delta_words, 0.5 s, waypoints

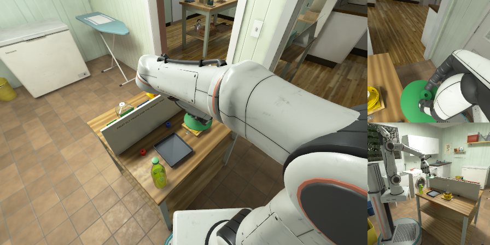R 61 473 471, 1 96 29, 100 0 -3, 10, tips 22 45 176, 22 89 178, 10 63 93, -14 60 83, -31 58 75. Base. Camera 827, 0 74 67, 100 0 0

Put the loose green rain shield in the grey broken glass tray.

R right 0 tipaway 0 close 10t501506498i500495498m500500500r500499501l501500500 B541458594
